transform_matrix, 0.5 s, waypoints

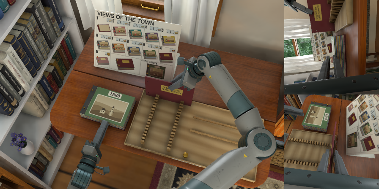R 606 -510 155, 30 40 -87, 80 -60 0, 19. L 572 -174 59, 80 -59 -7, -8 0 -100, 12. Base. Camera -27 -204 1305, 48 -12 -87, -32 -94 -4
right matrix: 0.516 0.803 0.300 0.606 0.698 -0.597 0.397 -0.510 0.498 0.005 -0.867 0.155; gripper: 0.019
left matrix: -0.593 -0.083 0.801 0.572 -0.804 0.003 -0.595 -0.174 0.047 -0.997 -0.069 0.059; gripper: 0.012
base: 0.000 0.000 0.000

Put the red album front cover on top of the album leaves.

right matrix: 0.515 0.802 0.301 0.606 0.698 -0.597 0.397 -0.511 0.498 0.006 -0.867 0.155; gripper: 0.000
left matrix: -0.593 -0.083 0.801 0.572 -0.804 0.003 -0.595 -0.174 0.047 -0.997 -0.069 0.060
